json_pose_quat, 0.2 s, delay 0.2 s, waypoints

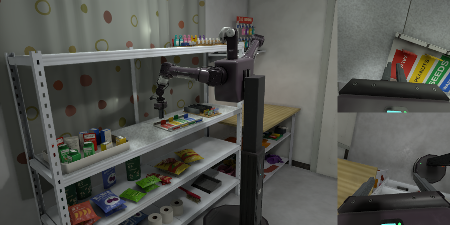R 72 -588 127, -29 -10 -95, -20 98 -4, 110. L 574 157 93, 2 -2 -100, 2 -100 2, 13. Base. Camera -682 1609 633, 61 -75 -26, -78 -62 -5
{"right": {"position": [0.072, -0.588, 0.127], "rotation": [0.149, 0.097, -0.983, 0.035], "gripper": 0.110}, "left": {"position": [0.574, 0.157, 0.093], "rotation": [0.008, 1.000, 0.010, 0.009], "gripper": 0.013}, "base": [0.000, 0.000, 0.000]}

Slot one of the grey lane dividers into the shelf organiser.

{"right": {"position": [0.072, -0.590, 0.126], "rotation": [0.147, 0.095, -0.984, 0.028]}, "left": {"position": [0.573, 0.155, 0.094], "rotation": [0.007, 1.000, 0.011, 0.013]}, "base": [0.007, -0.081, -0.045]}
